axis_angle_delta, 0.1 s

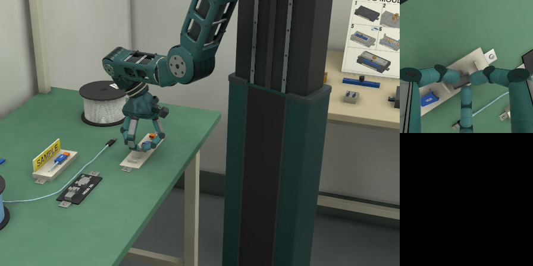R 71 -308 827, 28 11 -95, 78 -60 16, 18, tips 0 -19 137, 13 7 135, -15 9 136. Base. Camera 1117 744 1618, -70 -56 -45, -63 77 2

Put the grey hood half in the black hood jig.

position: 0.2 -0.1 0.3; rotation: -0.54 -0.84 0.00 1.8; gripper: 0.3; thumb: 0.0 0.3 -0.2; index: -0.1 0.0 0.0; middle: 0.4 -0.2 -0.2
base: 0.0 0.0 0.0
